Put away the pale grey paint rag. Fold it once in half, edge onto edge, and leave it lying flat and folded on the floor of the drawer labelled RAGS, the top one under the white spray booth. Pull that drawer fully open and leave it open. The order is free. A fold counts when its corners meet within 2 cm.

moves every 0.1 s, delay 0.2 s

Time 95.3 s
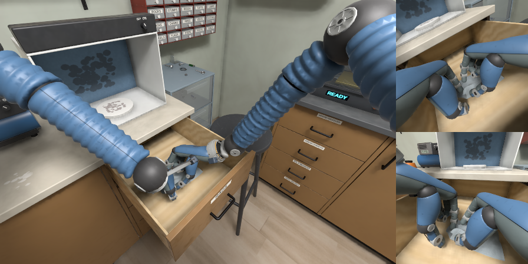C540 R477662359455584468429489570022t528541698i528607700m510570620r481565606e578518337 L472661346521598501559488420025t526460698i527391700m511430619r482435606e396523328

R500501499 L493501502
hold
Ri500501500
hold
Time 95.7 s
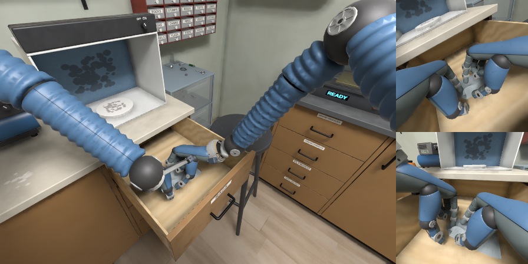C540 R477662359455584468429489570021t527542698i528607700m510570620r481565606e578518336 L470661346521598500559488420024t526460698i527391699m511430619r482435606e394522327

Rt496501500
Li498496501
R500498499500500500500
R500494499t496501500 Li498495501
R499489500501500501500
R496483501t499500500m499500500
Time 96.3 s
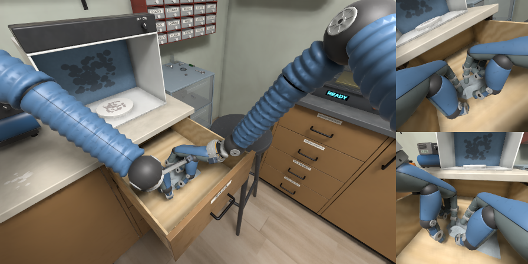C540 R477662359455584468429489570021t526543698i528608700m510570620r481565606e578518336 L469661347521598501559488420024t526460698i527391700m511430619r482435606e393522327

R493481502t502499500
R488488505501499501500t503499500
R486498505t503499500i501500500 L499501499
R489508504
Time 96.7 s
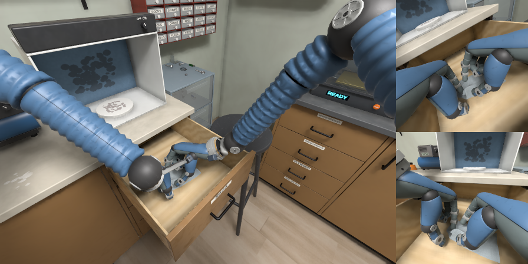C540 R475657359455583469429488570020t523543698i528608700m510570620r481565606e578515335 L469661346521598501559488420025t526460698i527391700m511430619r482435606e394522327

R494512501
R499512500501501501500m499500500 Li498495501
R501509499
hold
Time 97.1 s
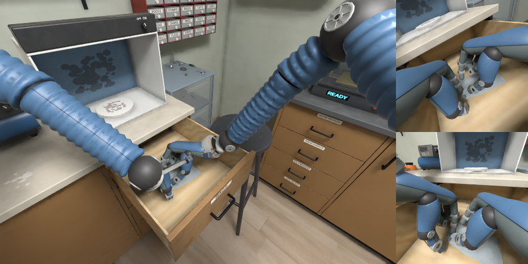C540 R472659361455583468428488569021t526542698i530607700m509570620r481565606e575517336 L469661346521598501559488420025t526460698i527390700m511430619r482435606e394522326

hold
R500499499
Ri499501500
Li499496500
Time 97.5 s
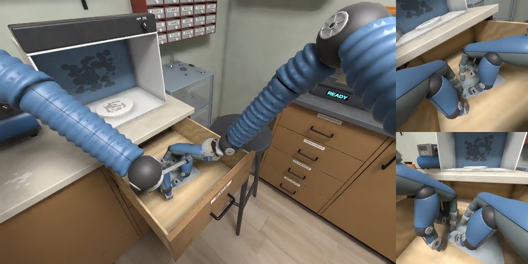C540 R472661361454583469429487569021t527542698i530607700m509571620r481565606e575520337 L469661346521598501559488420025t526460698i527390700m511430619r482435606e393522327

Rm500499500
Ri499500500
R501500498i498500500m501500500
R501502498
Rt500500501
R500503499m501500500 L500500499
Rt499499501
R499502498 L500501499i499497501
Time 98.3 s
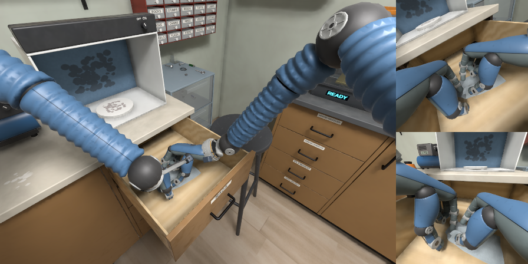C540 R472662361454583469429487569020t527543698i528608700m510570620r481565606e575520337 L469661347521598501559488420025t526460698i527390700m511430619r482435606e393522327

Rt498498500 L498501500
R500501498t497498500 L497501500
R500501498 L494501501
L493501501
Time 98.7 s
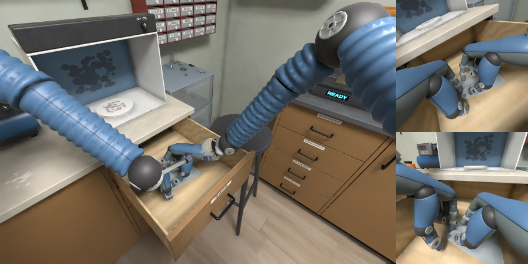C540 R472662361455583468429487569020t528543698i528608700m511570620r481565606e575520337 L469661347521598501559488420025t526460698i527390700m511430619r482435606e393522327

L493501501
Rt497497500 L494501501
hold
L497501500
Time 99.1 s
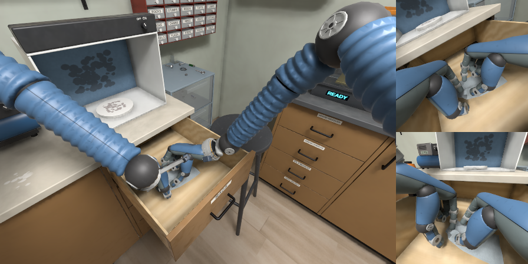C540 R472662361454583469429487569021t527543698i528608700m511570620r481565606e575520337 L467661347521598501559488420024t526460698i527391700m511430619r482435606e391522326

Rt497497500
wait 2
L498501499i498494500
Rt496497500 L497500499
L496500500
L494500501
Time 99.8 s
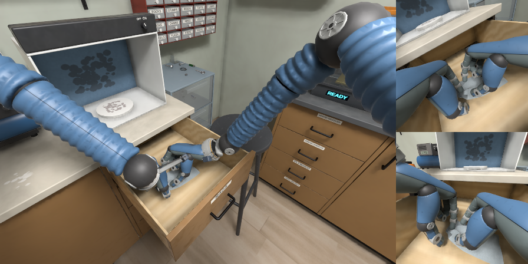C540 R471662361454583469429487569021t527542698i528608700m511570620r481565606e575520337 L466661348521598501559488420024t526460698i527391700m511430619r482435606e391521325

L493501501
Rt496498501 L492501501
L492500501
L492500501
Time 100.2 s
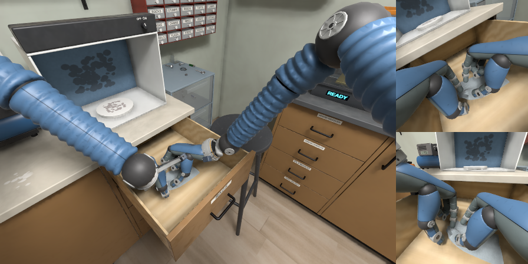C540 R471662361454583469429487569021t527542698i528608700m511570620r481565606e575520337 L465661348521598500559488420025t526460698i527389700m511430619r482435606e389521325

L492500502i498496501
L493500501
Rt496497500 L495501501
L497501500i499496501
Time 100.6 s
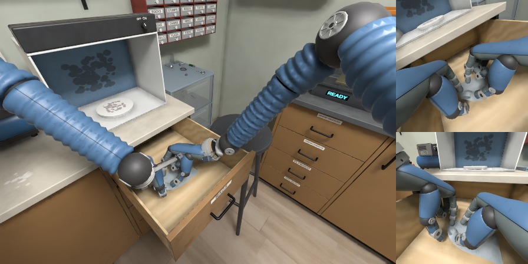C540 R471661361454583469429487569021t526542698i528608700m511570620r481565606e575520337 L462661349521598500559488420025t526460698i527390700m511430619r482435606e387520323

hold
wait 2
L498501500
L497501502
L495501504i498495501
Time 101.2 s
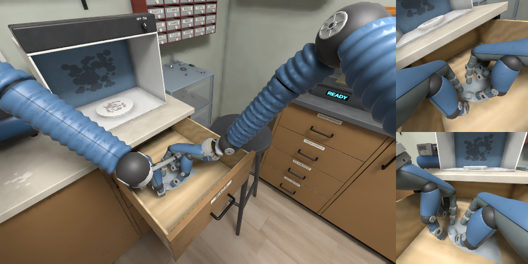C540 R471661361454583469429487569021t526542698i528608700m511570620r481565606e575520337 L461661349521598500559488420024t526460698i528391700m511430619r482435606e386520323

L495501505
L495500505i498494501
L495501505i498493501
L495501505
